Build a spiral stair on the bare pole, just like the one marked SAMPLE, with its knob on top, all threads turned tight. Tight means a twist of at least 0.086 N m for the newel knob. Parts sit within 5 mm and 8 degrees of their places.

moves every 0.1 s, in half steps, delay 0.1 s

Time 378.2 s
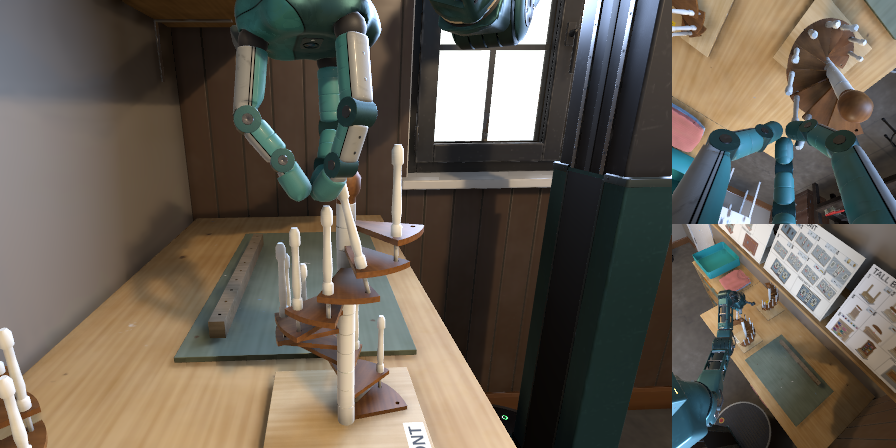C517 R499513321501599483598502520005t500489652i509505653m490506653e552470387

R523502505
R523500505
R523498505
R523500505
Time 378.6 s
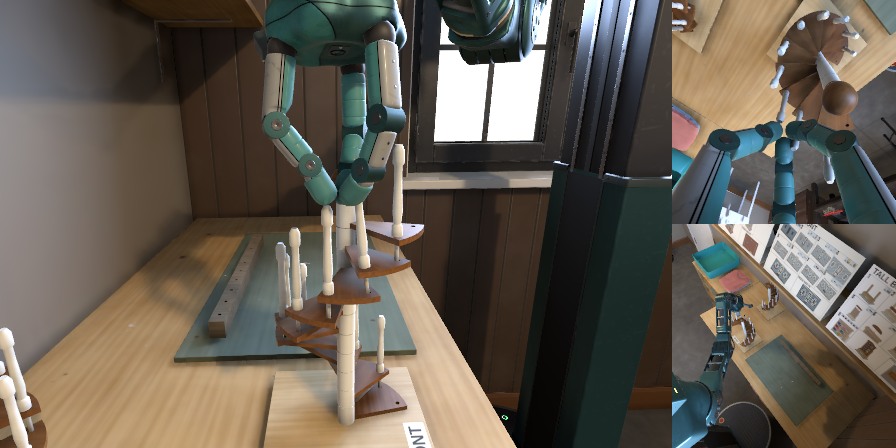C517 R503513322501598483598503520005t500489652i509505653m490506653e555475388

R521500503
R519500504
R512500502i500500499
hold
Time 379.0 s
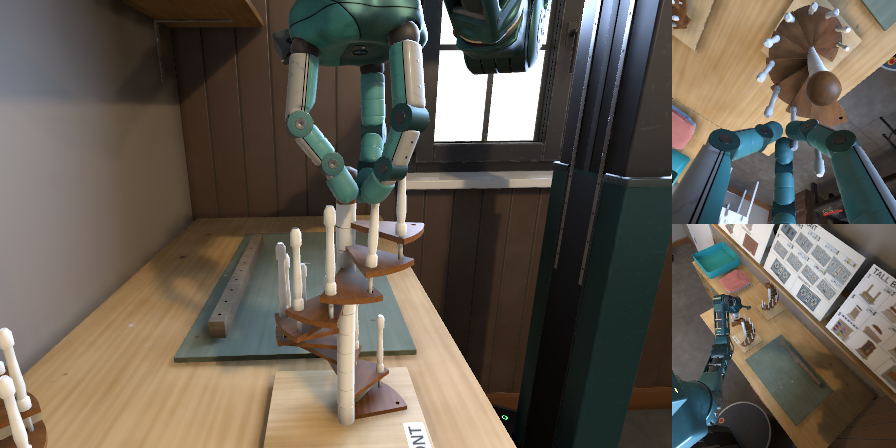C517 R507513322501598483598503520005t500489652i510505653m490506653e557478389

hold
R504500499
R502500500m501499499
R494500499
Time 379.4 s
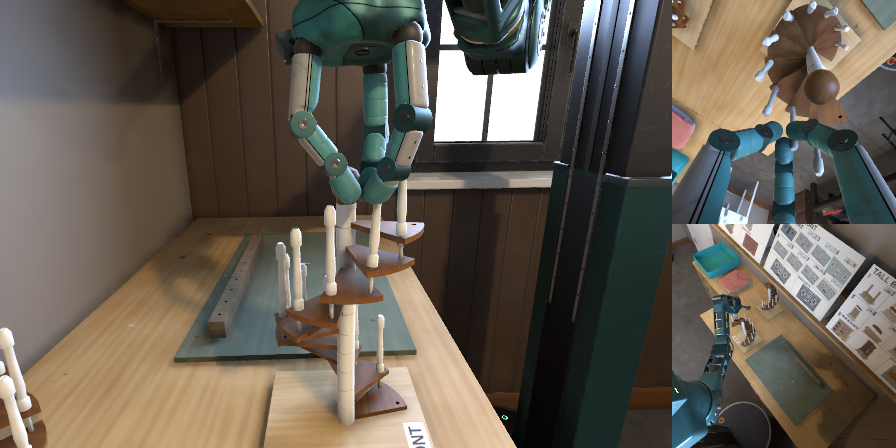C517 R507513322501599483598503520005t500489652i510506652m490506653e558478389

R486498498i499499500
R481488496
R483478496
R486474498
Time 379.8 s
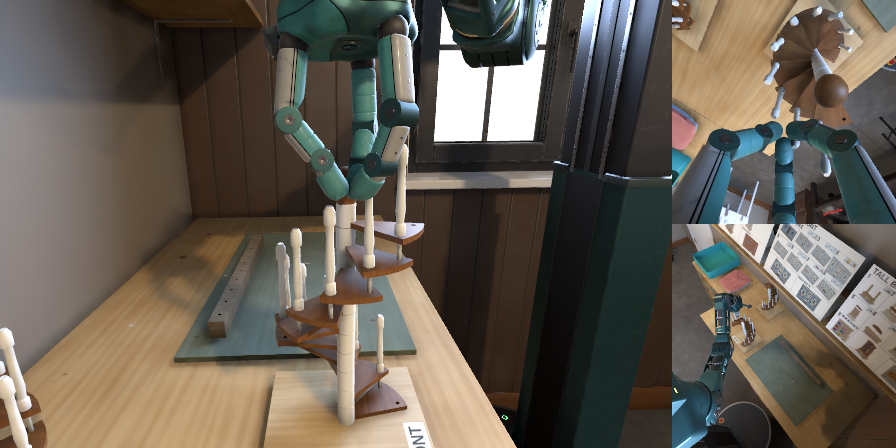C517 R504512322501599483598502520005t500489652i509505652m491505652e556476388

R488474504498498500500t500497500i503501500m497502500
R494474517494488503500t500491500i508505500m492505500
R502476532493478505500t500486500i512507500m488507501
R508478549497466506500m490506501
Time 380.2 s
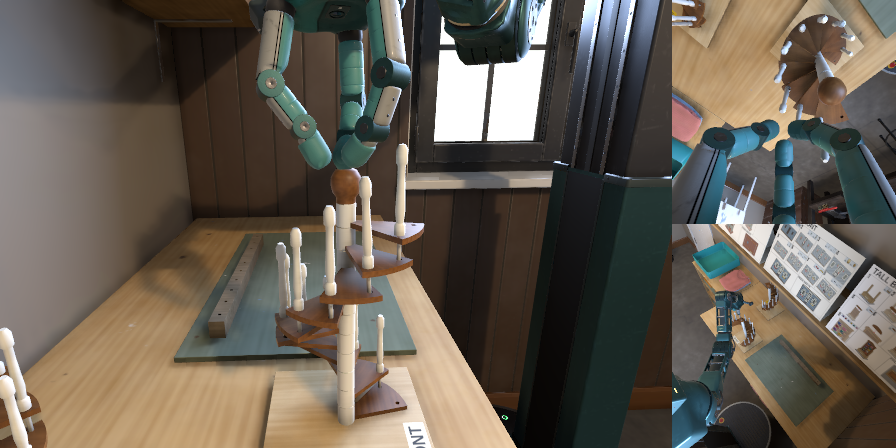C517 R503506324501598480597504525015t500483652i514508652m486508652e554475388

R512480559501456508500
R507494554507454505500
R501508540510458501500
R497516523510472497500
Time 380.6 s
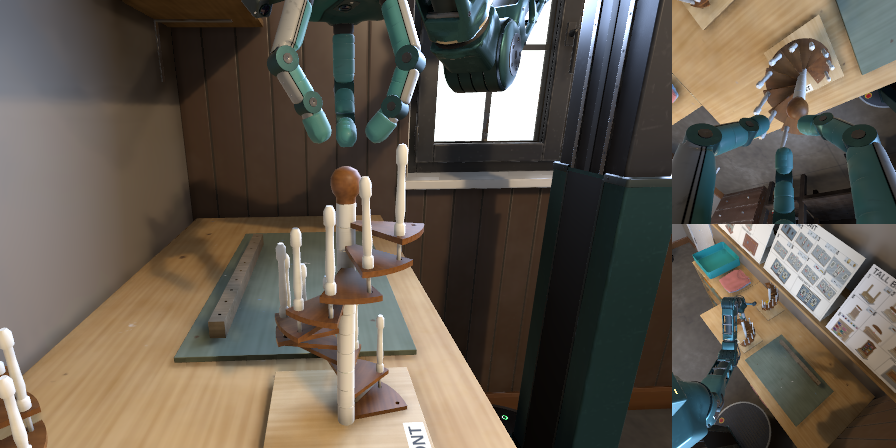C517 R505504335502598483584508554033t500475652i521512652m478513653e554484397

R497520510508486497500
R498514502504494498500
hold
hold
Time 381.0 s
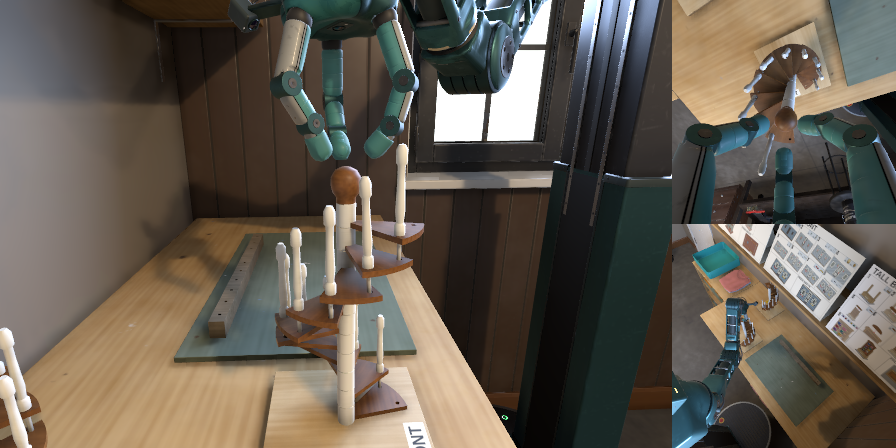C517 R504507337505599488578504562033t500475652i521512652m478513653e552484398

hold
hold
R500514500
R500530500
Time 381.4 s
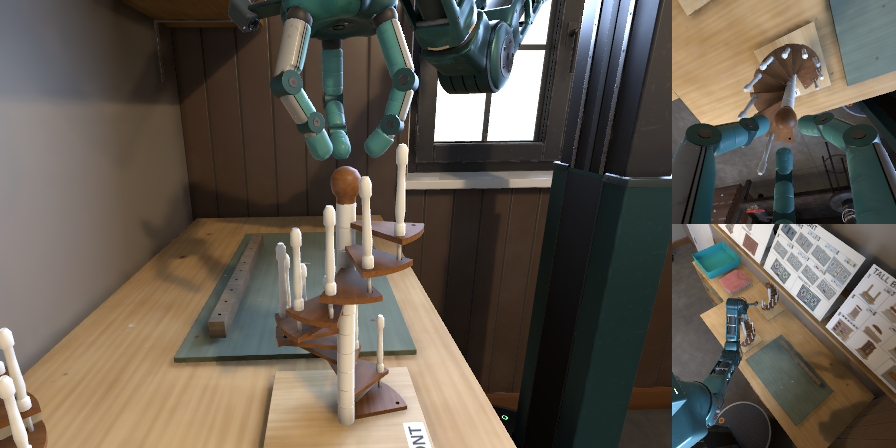C517 R504507337505599487578504562033t500475652i521512652m478513653e552484398

R500536500
R500532500
R500518500
hold
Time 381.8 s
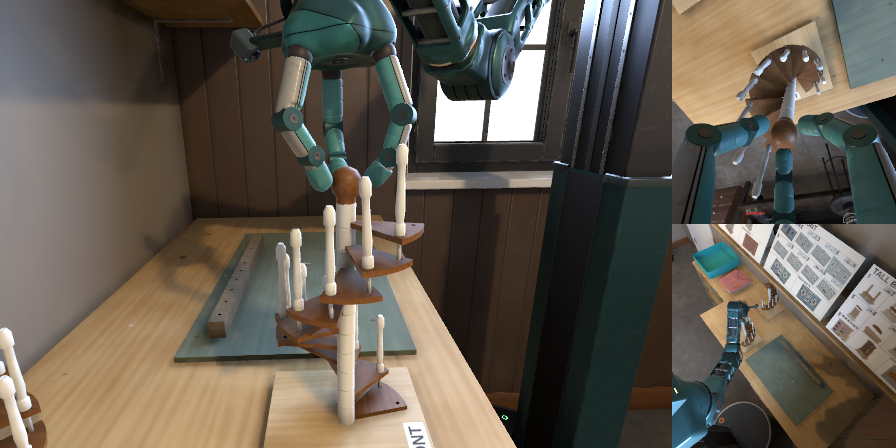C517 R504514337506599487578503562033t500475652i521512652m478513653e554486400

R500502500
Rt500503500i498499500m503498500
Rt500505500i496498500m505497500
Rt500505500m505497500
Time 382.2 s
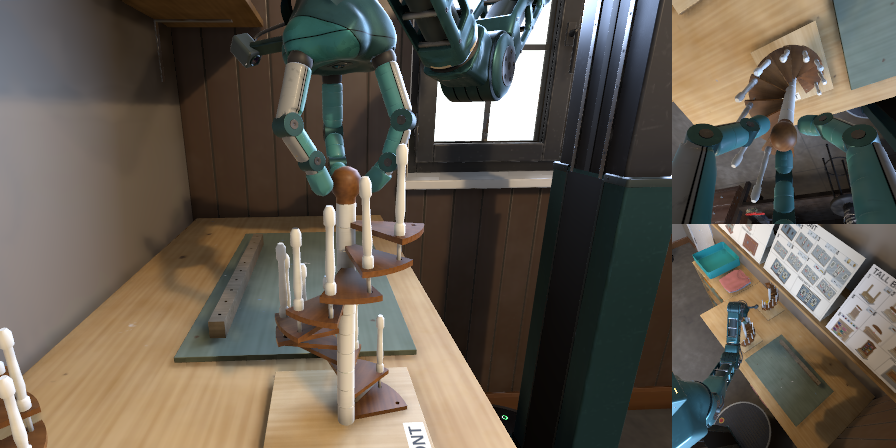C517 R504514337505599487578504562030t500476652i520512652m479512653e554487400

Rt500505500i496498500m505497499
Rt500501500i499500500m502499499
Rt500504498i495497498m506496497
Rt500507496i491495495m511494494
Rt500508496i490494495m511493494
Ri491495496
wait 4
R498496502
hold
hold
R500496502500508500500
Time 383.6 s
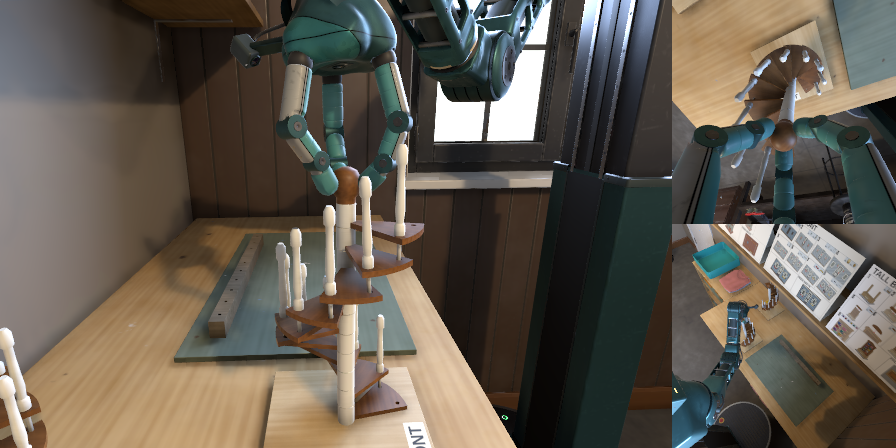C517 R504515337506599488578503562022t500481652i517510652m483510652e554487400

R500496502500520500500
R500496502500536500500t500508496i490494495m512493494
R500496502498552500500t500510496i489493494m513492493
R500498502498568502500t500511495i488493493m515491492
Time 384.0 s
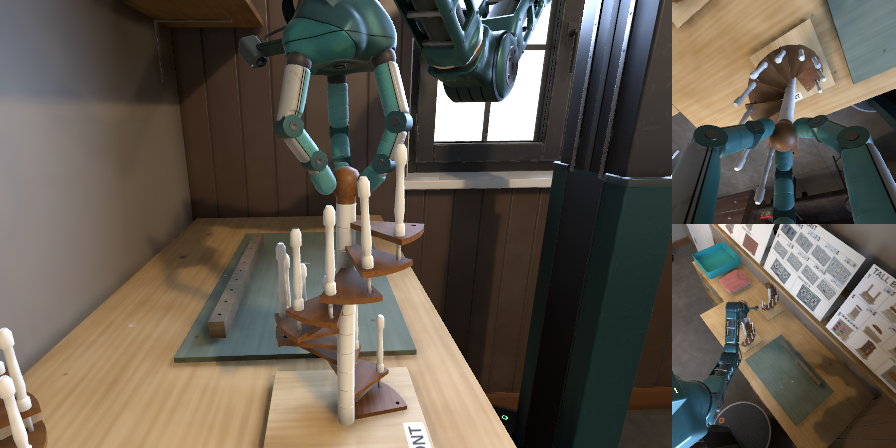C517 R504515337504599487586503551022t500480652i516509652m483510652e555487399

R500498502500580502500t500509496i491494495m513492493
R502498500502590500500t500507497i493496497m511493495
R500500500502594500500t500508496i492496496m513492493
R500500500500590500500t500510496i491495496m515491493
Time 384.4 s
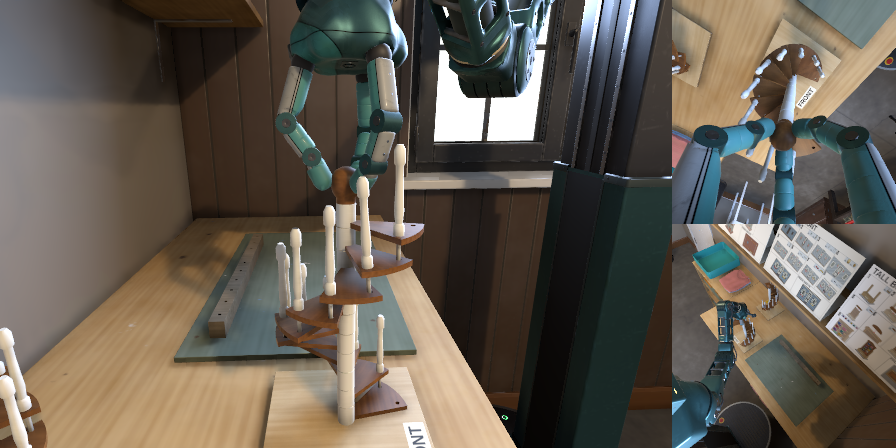C517 R505514337496599487600504496021t500481652i515509651m482510653e558484394

R500500500500584500500t500508497i492495496m513492493
R500500500500574500500t500509496i490494495m514491492
R498500500500564500500t500510495i488494494m515490491
R498500502502546500500t500508496i490495495m514491493
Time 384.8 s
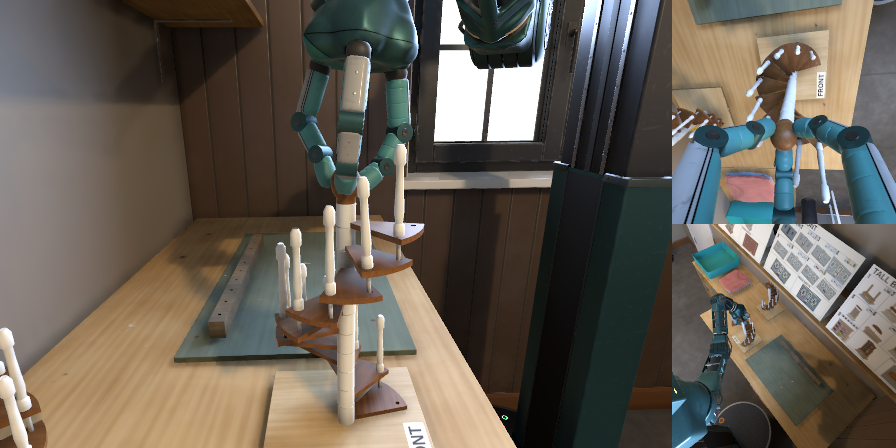C517 R505514337489599491579504439021t500481652i516509651m483510652e558475386

R498500502502528500500t500509496i488494494m515490492
R500498502500514500500i487493494m515490492
Ri487493494m515490492
R498500502i487494494m515490492
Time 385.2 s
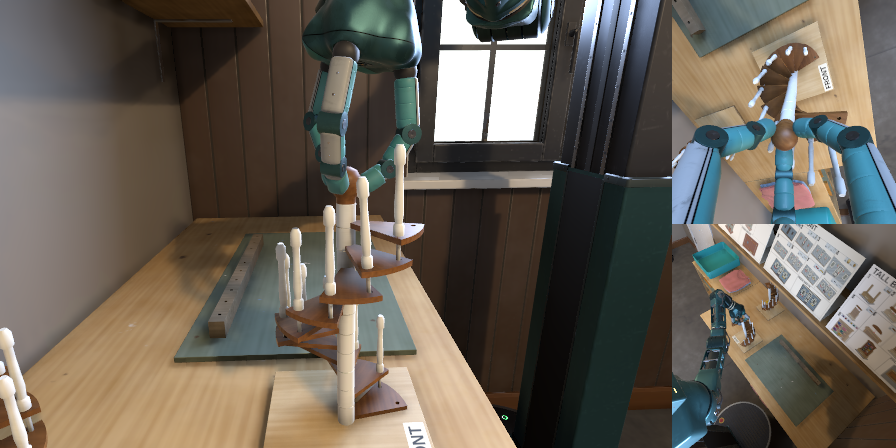C517 R505514337487599495563504422021t500482651i516509651m483510652e556469383

hold
hold
Rt500507497i490495495m511493494
Rt500502499i497498498m504497498
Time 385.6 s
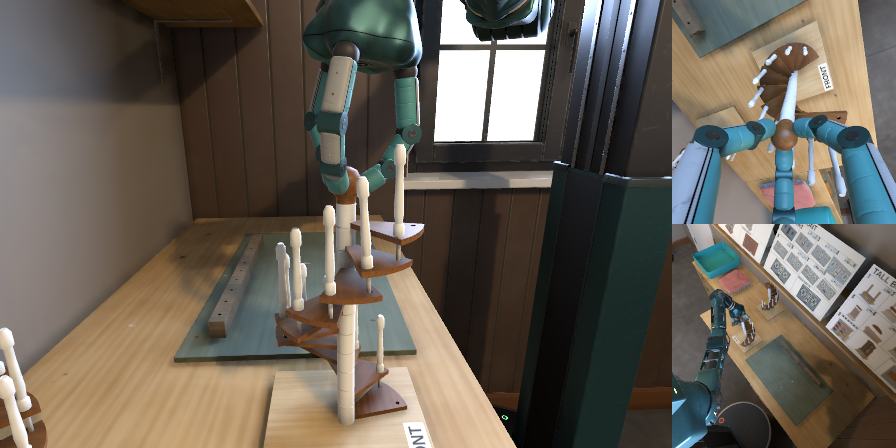C517 R505514337487599495563504422021t500482651i516509651m483510652e556468383

Rt500499500i501500500m499500500
Rt500499500
Rt500498500i501501500m499501500
Rt500497500i502501500m499501500
Ri502501500m498501500
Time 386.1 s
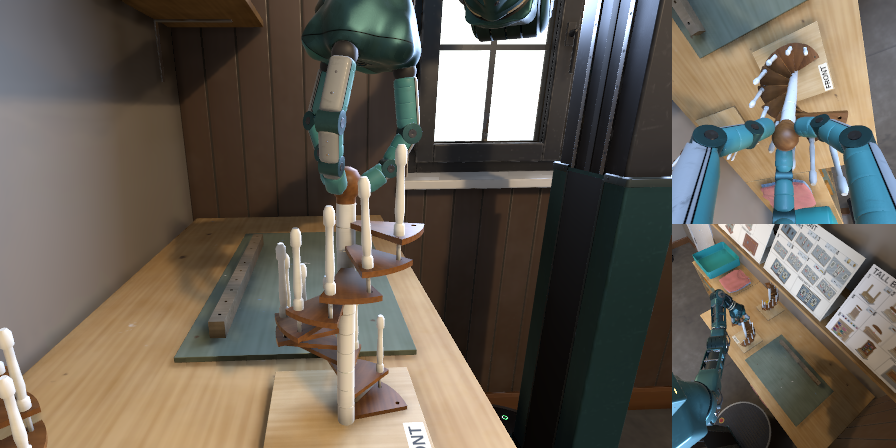C517 R504514337487599495562504422025t500480651i518510652m480511653e556468383

Rm499501499
Rt500499500
Rt500498501i501501501m499501500
Rt500498501i502501501
hold
Rt500499500
Rt500499500
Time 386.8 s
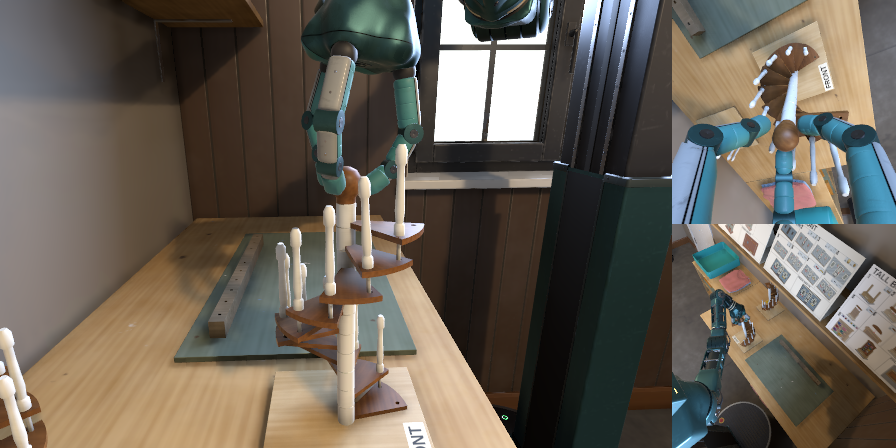C517 R504514337487599495562504422033t500475652i521512652m478513652e556468383

hold
hold
R502500500
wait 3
R500492500500496500500
R500484500500490500500
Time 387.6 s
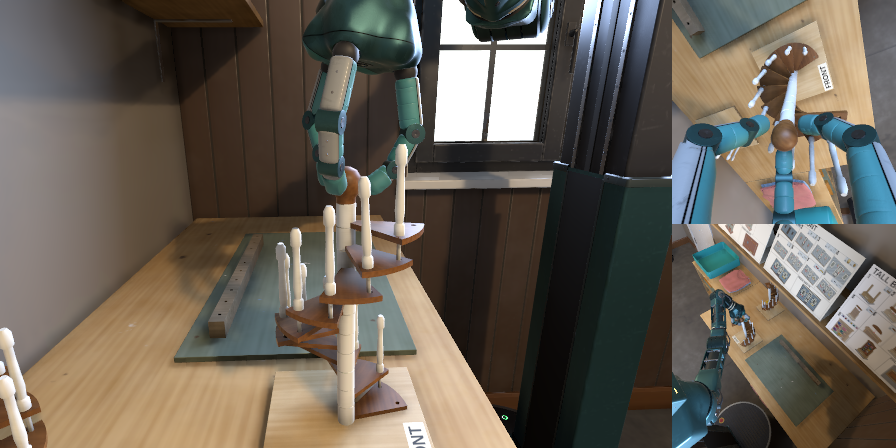C517 R505514337487599495562504422033t500475652i521512652m478513652e556468383

R500472502500486500500
R500466502500482500500
R498472502500486500500
R498478500500492500500
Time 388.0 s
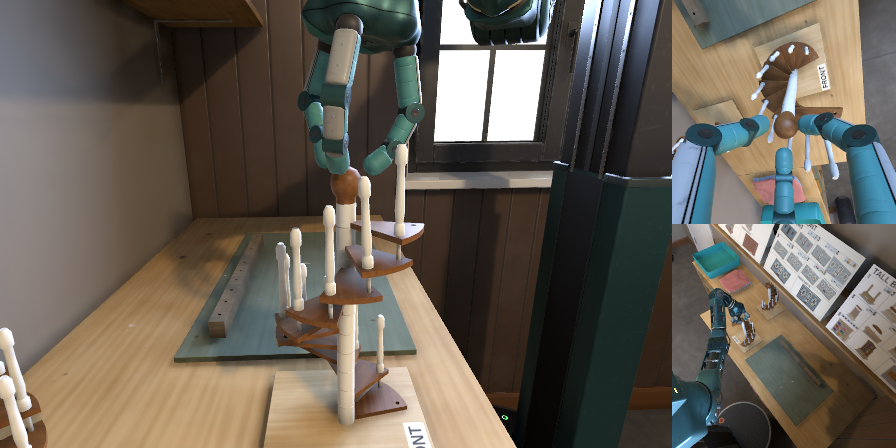C517 R505509337487599493570504428033t500475652i521512652m478513652e557470383

R500474500500496500500
R500466500
R502466500
R502472500
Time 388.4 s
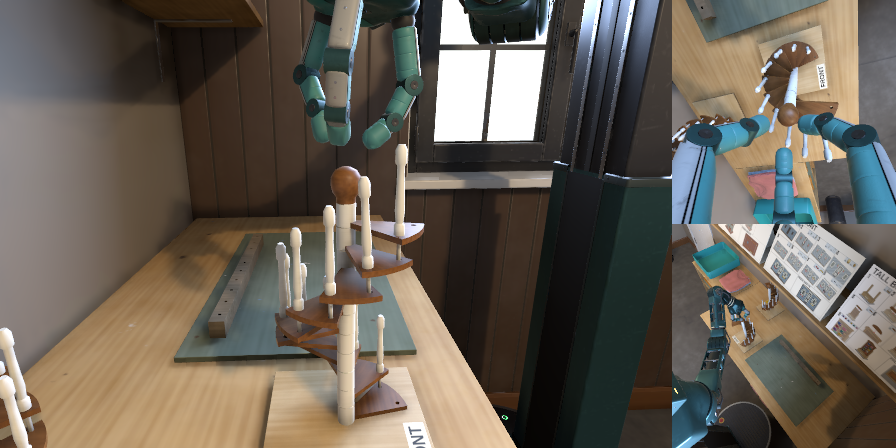C517 R504503337488599493572504431033t500475652i521512652m478513652e556469383

R500484500
hold
hold
hold
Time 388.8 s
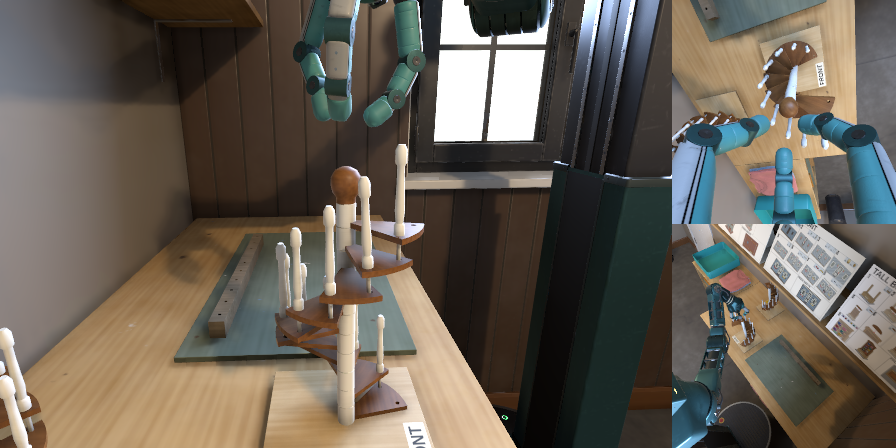C517 R505499337488599493572504431033t500475652i521512652m478513652e556467382

Rt500505500i495497500m505497500
Rt500511500i490494500m510495500
Rt500512500i489494500m510494500
Rt500503499i495497498m505497498
Rt500512494i484491491m516491491
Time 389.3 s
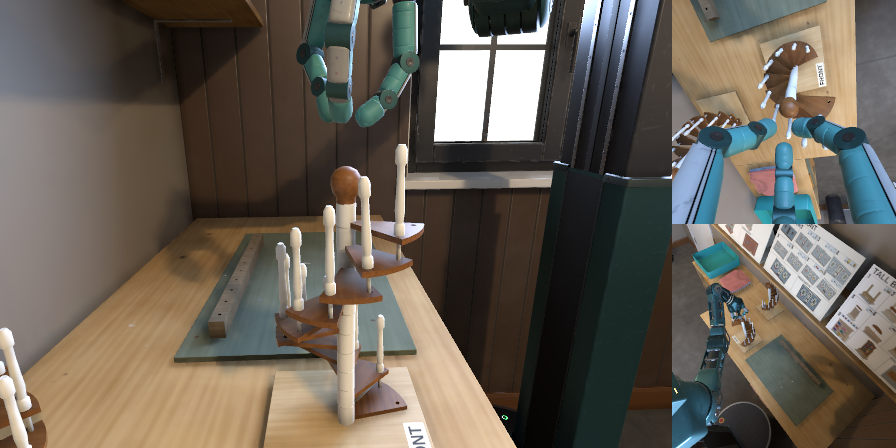C517 R504499337488599493572504431015t500485653i514508653m486508653e556467382

Rt500503500i498499500m503498500
Rt500508497i490494495m509495495
Rt500510495i487492492m512493492
Rt500499500i499500500m500500501
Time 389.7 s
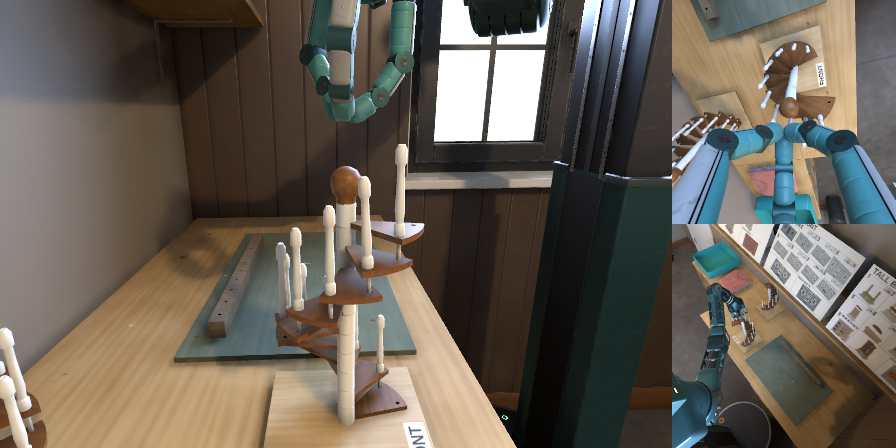C517 R504499337488599493572504431000t500491650i506504650m493504650e556467382

Rt500499501m499500501
Rt500498503i503502503m497502503
Rt500502499i497498498m503498498
Rt500511494i485492491m514492491
Rt500499501i502501501m499501501
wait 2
Rt500499500
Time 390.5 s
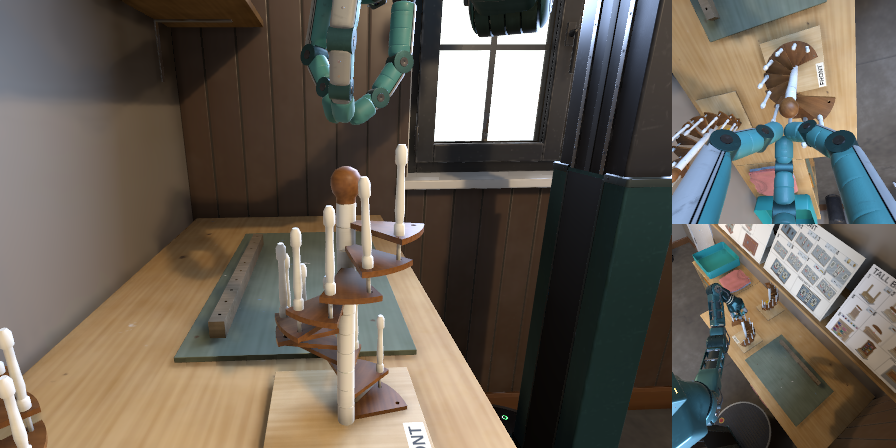C517 R504499337488599493572504431004t500489653i509505652m491505652e556467382

R500500498500496500500
R499500492502490500500
R498504482502482498500
R497510474502470498500
R492516471504458498500
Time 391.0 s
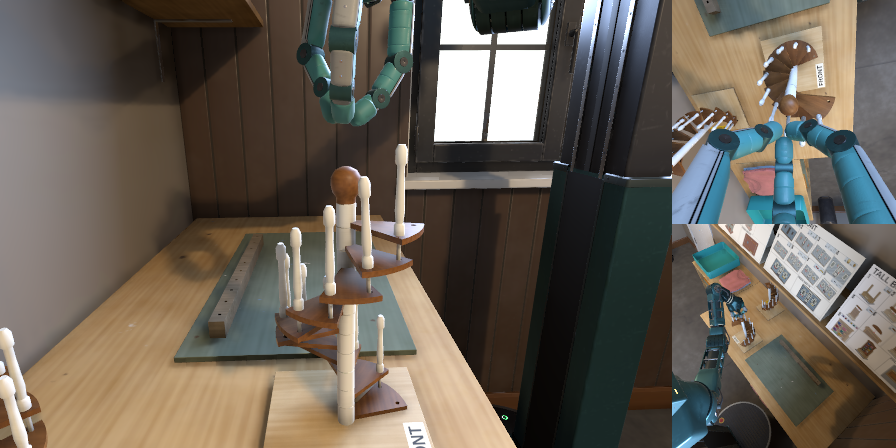C517 R504500335489599493577504437004t500489652i509505652m491505652e556466382

R487518465505450495500
R481518464505446495500
R480516466503442496500
R484514470503442496500
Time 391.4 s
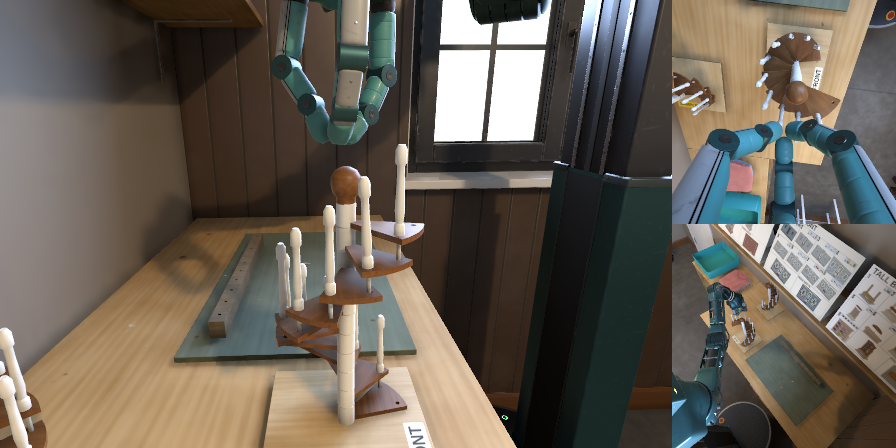C517 R502504328495600494595503467005t500489652i509505652m491505652e555463381

R488510471505440495500
R493508475506444497500
R497504478504450499500
R502506482504460501500
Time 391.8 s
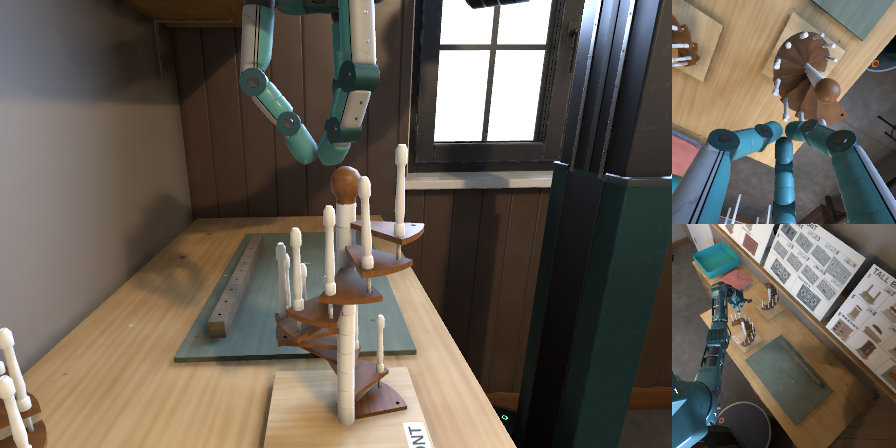C517 R499506322500600498599500510005t500489652i509505652m491505652e552459380

R504508487502472502500
R509512493500484502500
R510520501
R512524502
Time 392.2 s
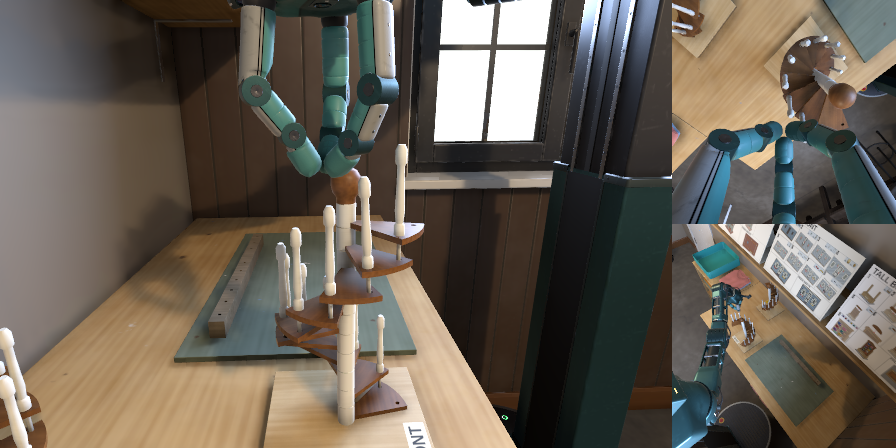C517 R500508319500600500595500531005t500489652i509505652m491505652e552459380

R513526504
R515520504
R519510506
R521502507
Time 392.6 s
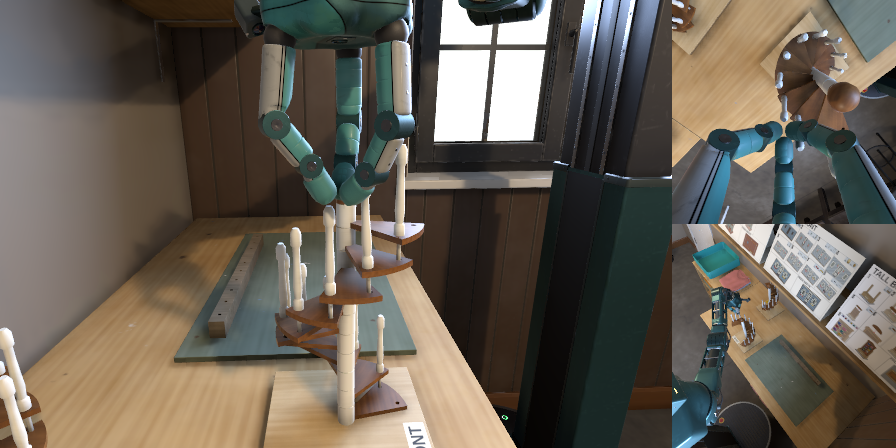C517 R503513320499600500595501532005t500489652i509505652m491505652e554465382

R523500507
R521500507
R519500508
R515500506
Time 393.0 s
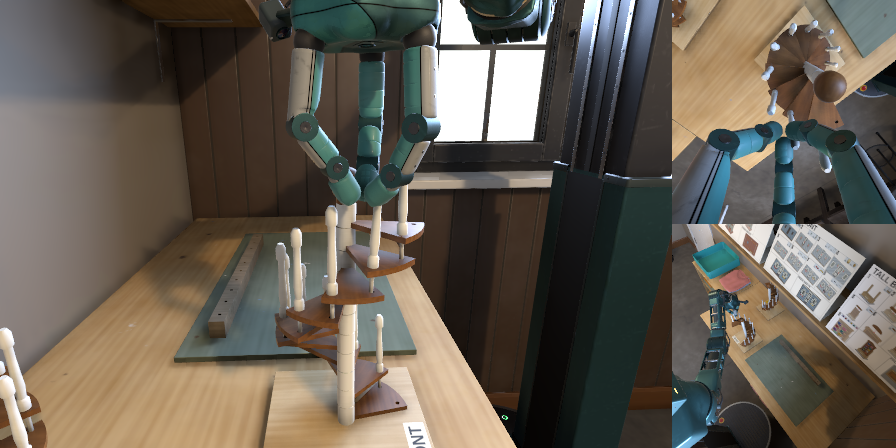C517 R507513321499600500595501532005t500489652i509505653m491505652e557470383

R508500503
hold
hold
R492500497
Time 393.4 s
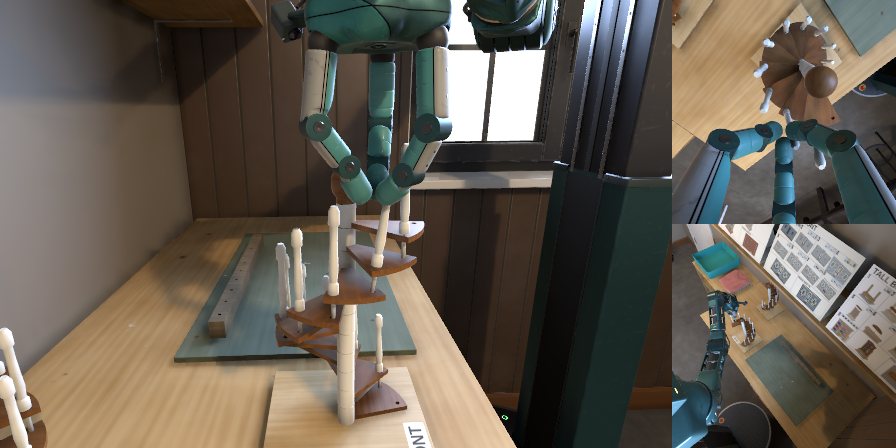C517 R509513322499600500595501532005t500489652i509505653m491505652e558472384

R483498496
R481488494
R483478494
R486474498498500500500
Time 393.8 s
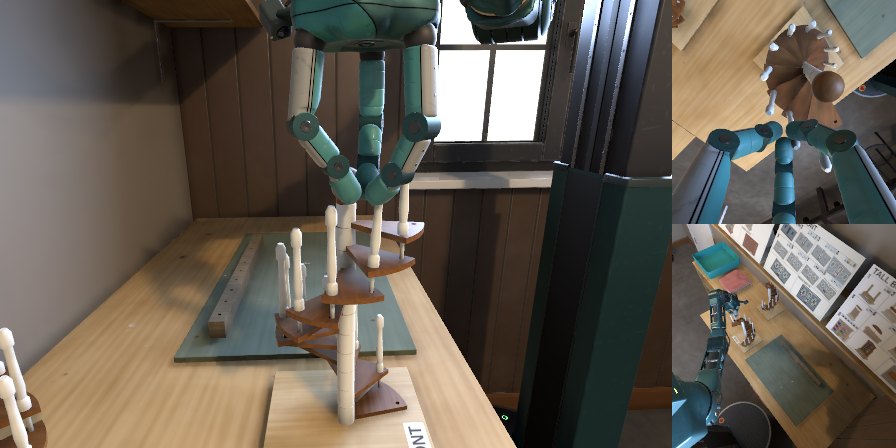C517 R507513321500600500595500532005t500489652i510506653m491505652e557468383

R488476502496498501500t500497500i502501500m497502500
R492480513488492502500t500491500i507504500m493504500
R494480529482486502500t500487500i512507500m488507500
R498476551480476503500t500489500
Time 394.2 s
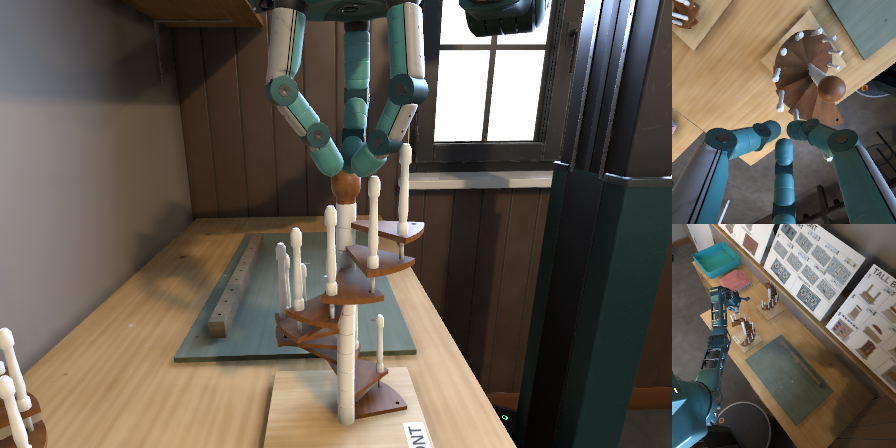C517 R504507321499600496594502535011t500485652i512507652m488507652e555469384

R502472562482466502500t500494500
R501486558492464499500
R500504546501468494500
R498520529505478491500
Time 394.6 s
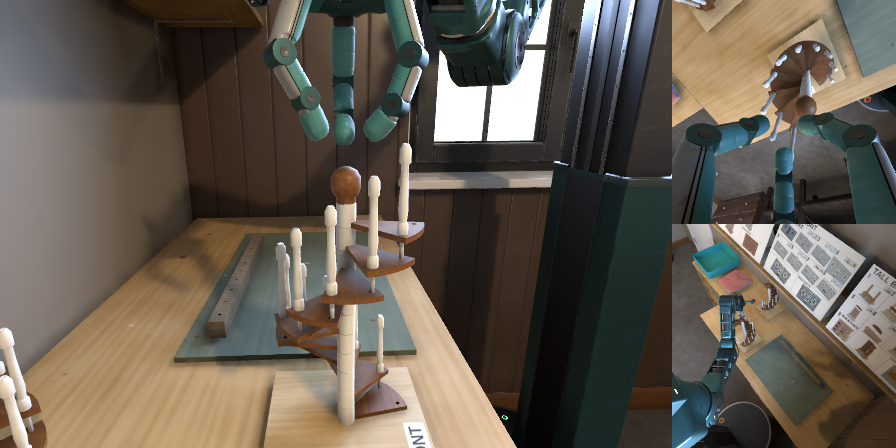C517 R504503333500599484584509553033t500475652i522512653m478512652e554482395

R498526512505488493500
R499516504
R500504502
hold
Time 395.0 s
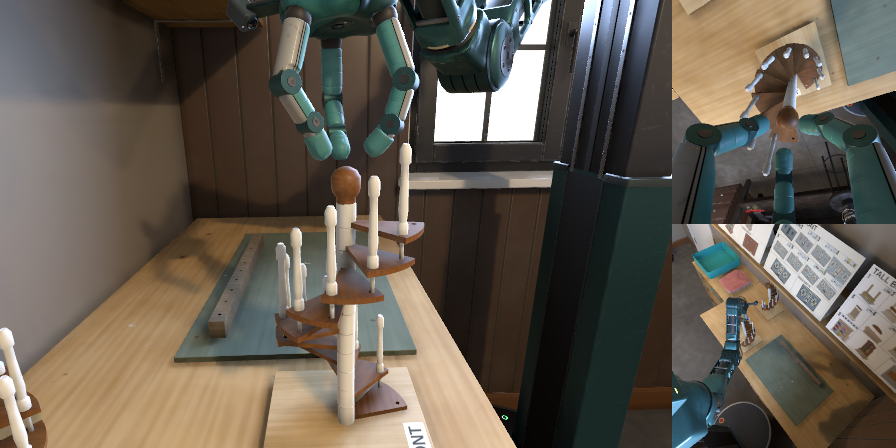C517 R504507337506599488578503563034t500475652i522513653m478513652e552484398

hold
R500514500
R500530500
R500536500
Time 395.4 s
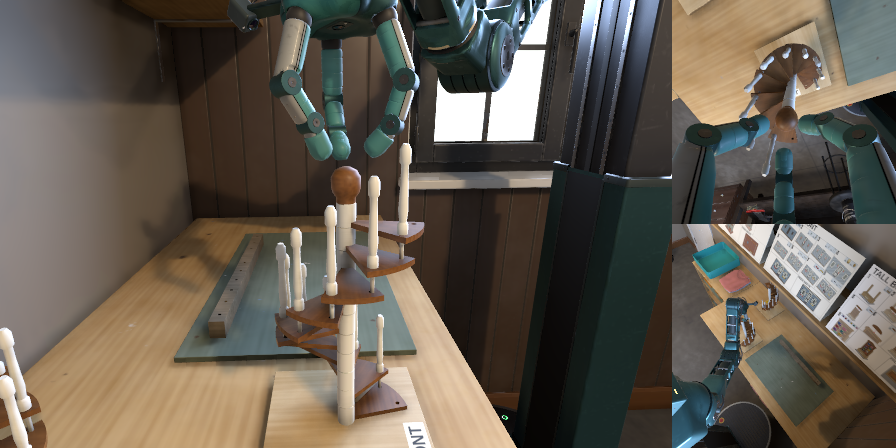C517 R504508337506599487578504562034t500475652i522513653m478513652e552484398

R500532500
R500520500
hold
hold
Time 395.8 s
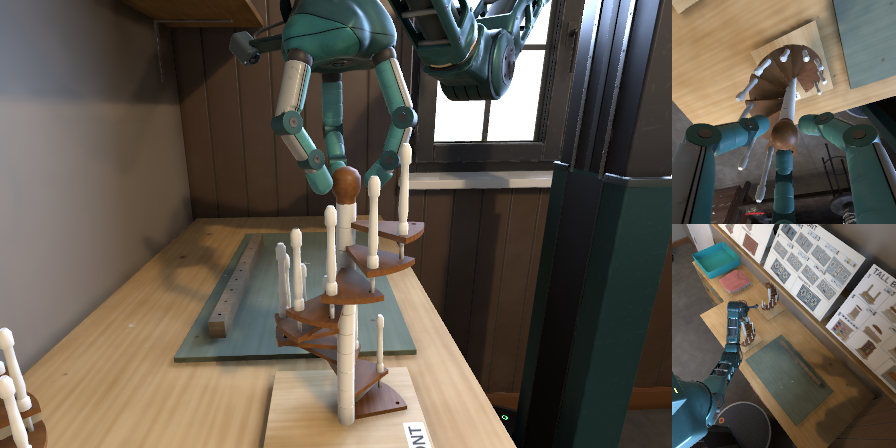C517 R504514337506599488578503562034t500475652i522513653m478513652e554486400

Rt500503500i497498500m502499500
Rt500505500i495497500m504498500
Rt500505500
Rt500505500i495497500m504498500
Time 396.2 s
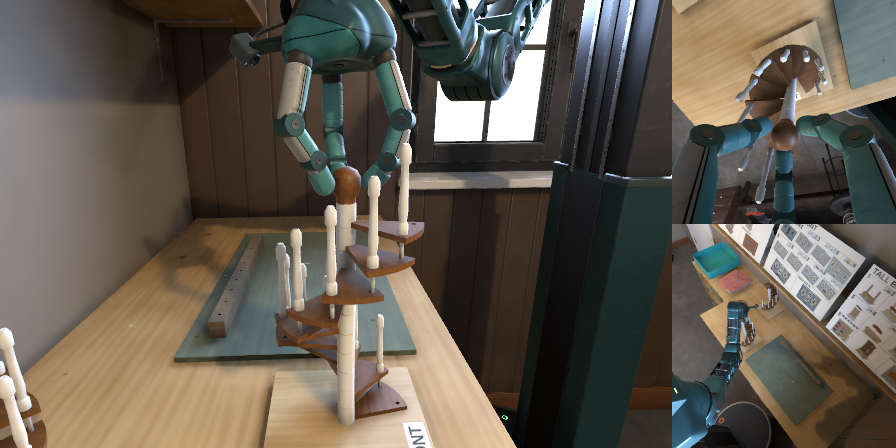C517 R504514337506599487578504562027t500478652i519511653m480511652e554486400

Rt500501500i498499499m501500500
Rt500503498i494496496m505497497
Rt500507496i489494494m510494495
Rt500510495i486492493m513493493
Rt500507497i489494495m510494495
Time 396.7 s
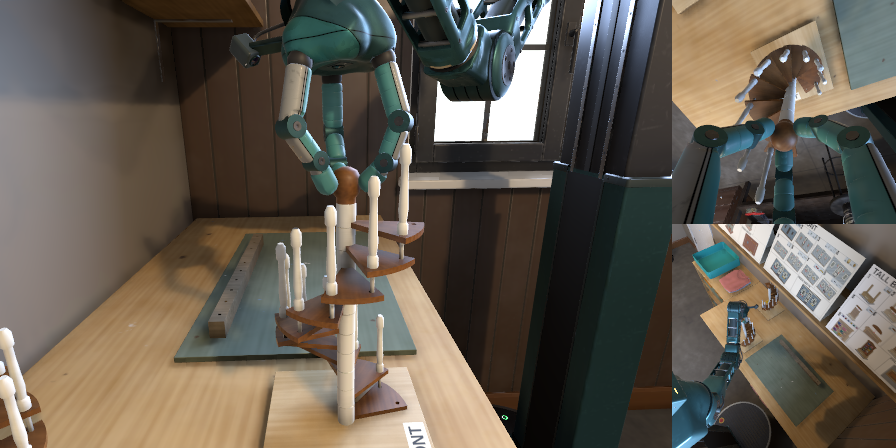C517 R504515337506599488578503562022t500481652i517510652m483510652e554486400

Rm509495496
Rt500507497m510494495
Ri490494496m509495496
hold
Ri490494495
R500498500500508500500
R500498500500520500500
R502498500500536500500m510494495
R502500500500552500500t500508497i488493494m512493494
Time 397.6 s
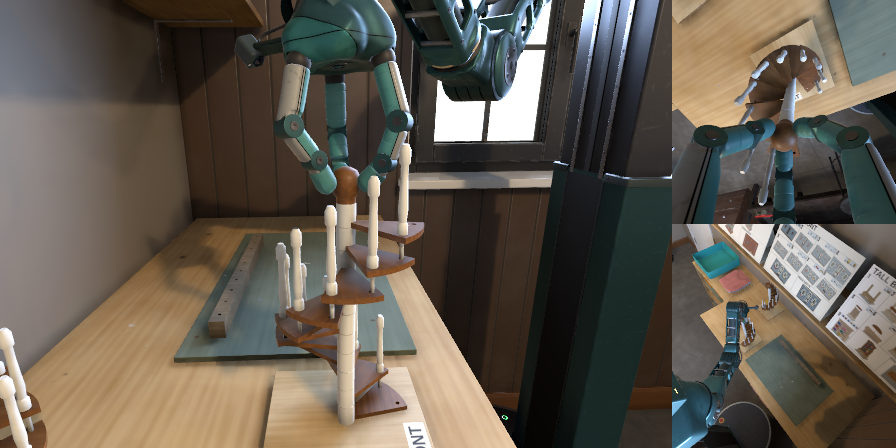C517 R504515337505599487582503557022t500481652i517510652m482510652e554486400

R502500500500568500500t500510496i487492493m513492493
R502500500500580500500m514492493
R502500500500588502500
R502500498500594502500
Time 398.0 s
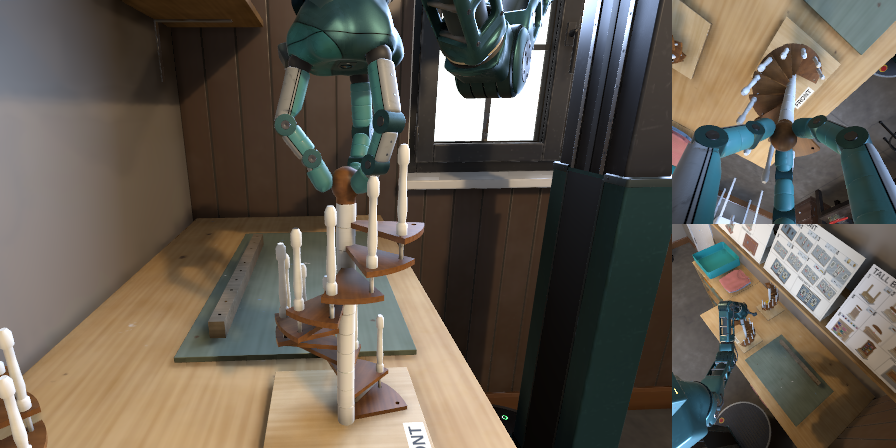C517 R504515337498599486600503506021t500481652i516509652m483510652e558486396

R502500498500592500500
R500500498502586500500
R500500498502576500500
R500500498502564500500
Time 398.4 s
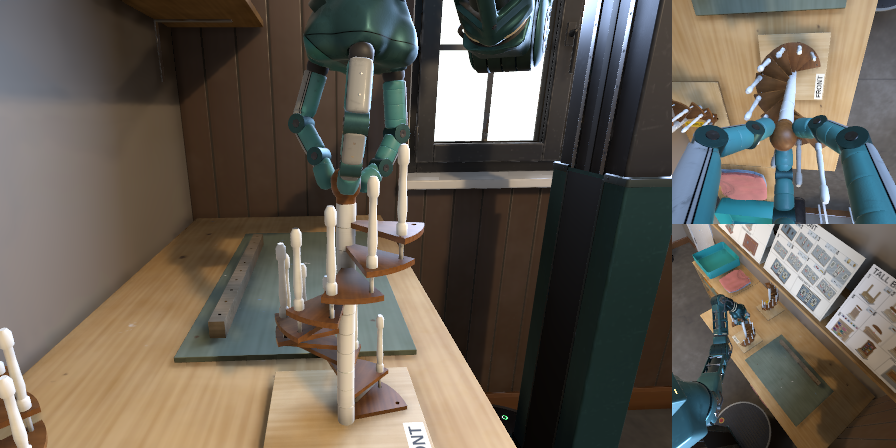C517 R505514337489599491583504444021t500481652i516509652m483510652e558477388

R500500500500546500500
R498500500500528500500
R498500500500514500500
hold
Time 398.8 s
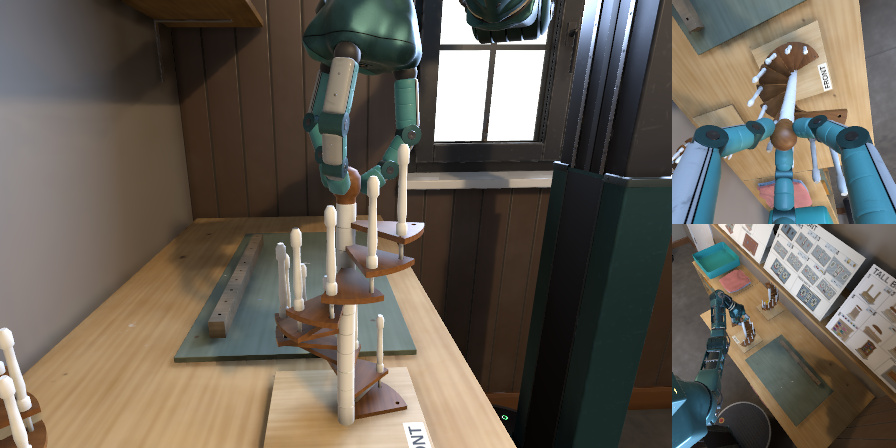C517 R505514337487599494563504423021t500481652i516509652m483510652e557469383

Rt500511495m512492493
Rm512492493
Rt500508496i490494495m509493495
Rt500503499i497498499m503498499
Rt500499500i501500500m499500500
Rt500499500
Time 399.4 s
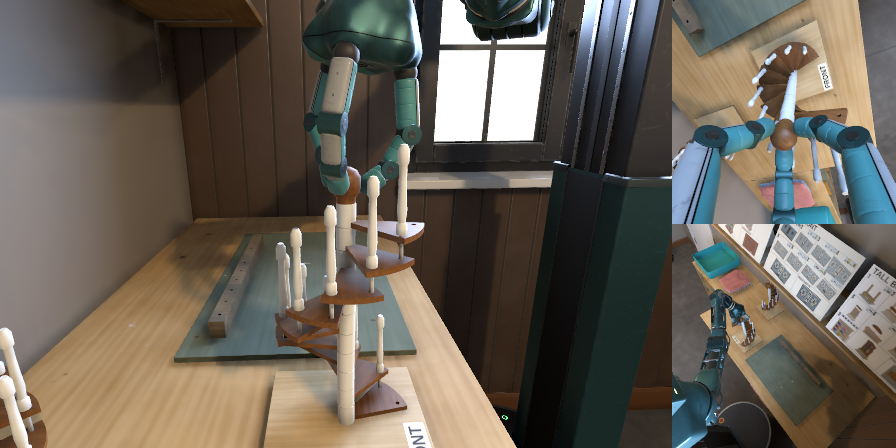C517 R505514337487599494563504422023t500480652i517510652m483510652e556468382

R500500502t500498500i501501500m499501500
Rt500497500i501501500m498501500
R500500500t500497500i502501500m498501500
hold
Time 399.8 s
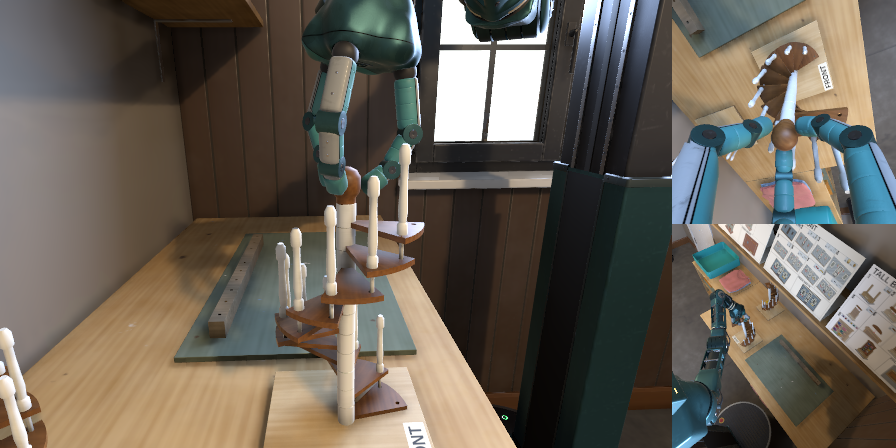C517 R504514337487599494563504422028t500477652i519511652m480511652e556468383

Rt500499500
Rt500499500i502501500m499501500
Rt500499500
hold
Rt500499500
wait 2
R500492500500496500500m499500500
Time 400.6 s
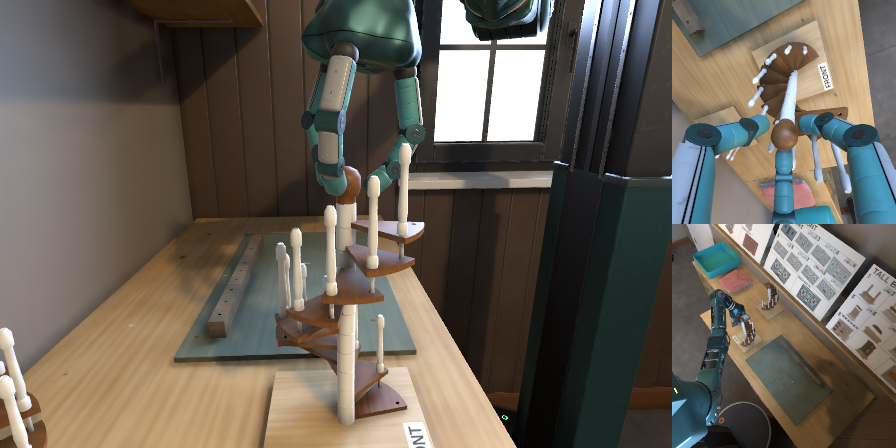C517 R504514337487599494563504422033t500475652i522512652m479512652e556468382

R500482500500490500500
R500470502500484500500
R500464502500480500500
R500470500502478500500
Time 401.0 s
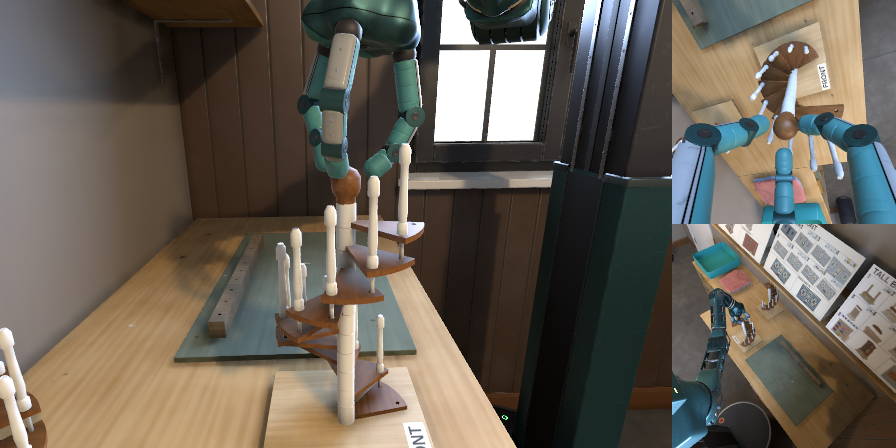C517 R504510337487599493569504428033t500475652i522512652m478513652e557469383

R502480498502478502500
R504486498503470508500
R506488497504460512500
R506486501502452514500
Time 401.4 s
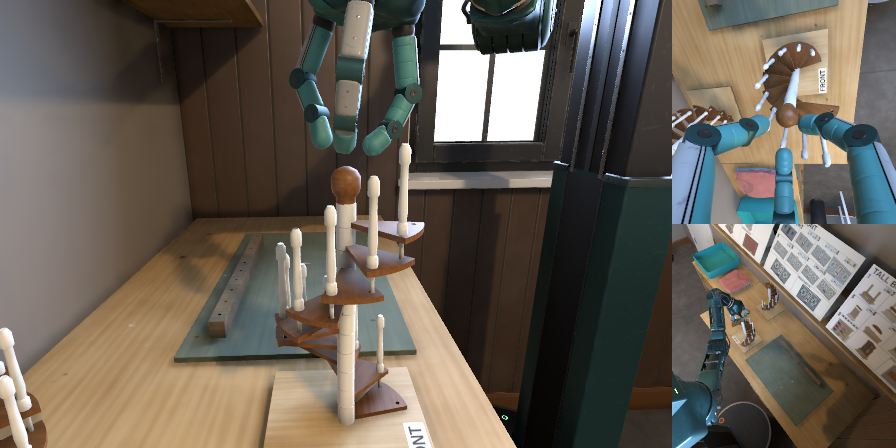C517 R505505336486599492582508444033t500475652i522512652m478513652e558472384

R507484505502446518500
R508482513502442518500
R508478517502442516500
R509476521502442516500
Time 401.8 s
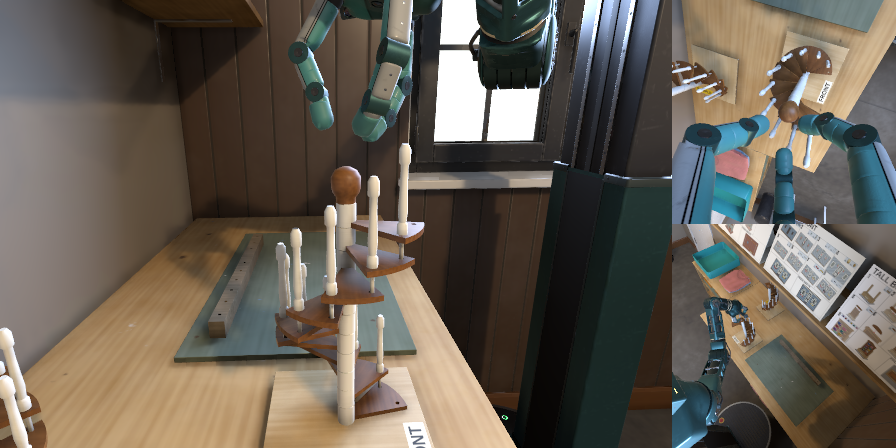C517 R506501338478597487596519481034t500475652i522512652m478513652e563483390

R511476521500442516500
R513476521500444516500
R512474519502446516500
R514474514502452516500
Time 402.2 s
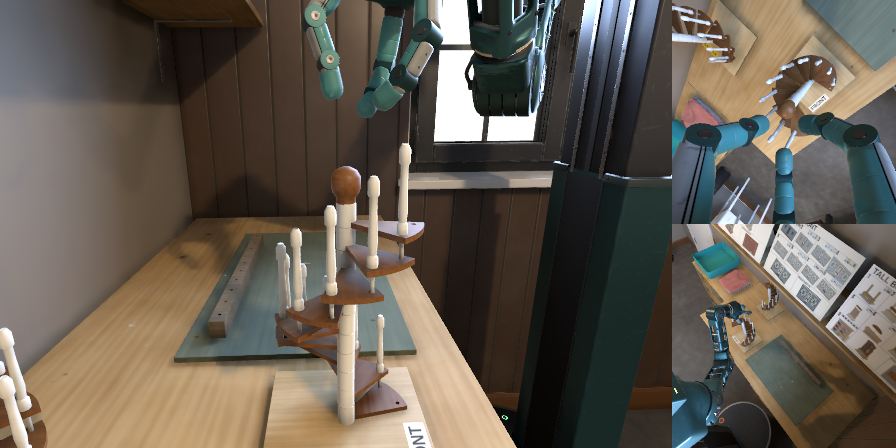C517 R509496342474594477592531522034t500475652i522512652m478513652e565492399

R513478510502460516500
R511484507502472512500
R507486505501484506500
R504492501500492502500
